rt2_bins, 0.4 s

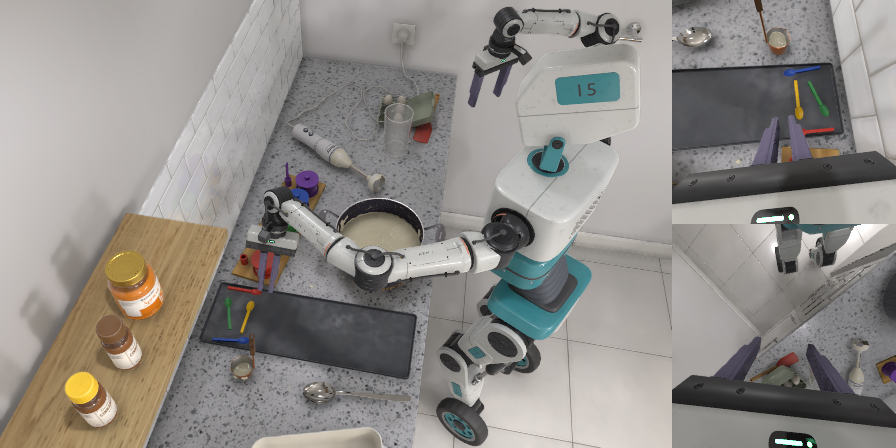R 372 -215 1194, 7 -2 -100, 32 95 0, 85. L 492 606 990, -13 41 -90, 83 54 13, 17. Base. Camera -235 1132 2320, 42 -47 -77, -75 -66 -1

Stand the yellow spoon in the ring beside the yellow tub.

0 128 128 128 128 128 128 86 118 156 115 150 165 100 220 128 128 128
